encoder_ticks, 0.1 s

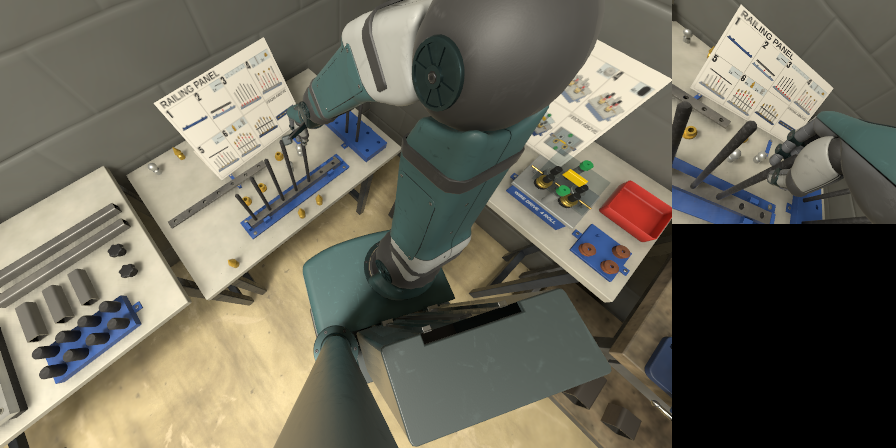R joints -13 4 135 3 0, 478 116 251, 0 0 -100, 97 23 0, 3, tips 15 37 124, 24 55 125, 7 55 126. Torso joints 648. Base. Camera -6 158 814, 35 -10 -93, -28 -96 0
1895,2098,3590,2084,2048,3,15,37,124,24,55,125,7,55,126,648,0,0,2048

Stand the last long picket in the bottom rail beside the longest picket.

1895,2101,3591,2081,2048,0,15,49,121,23,50,123,6,47,121,648,0,0,2048
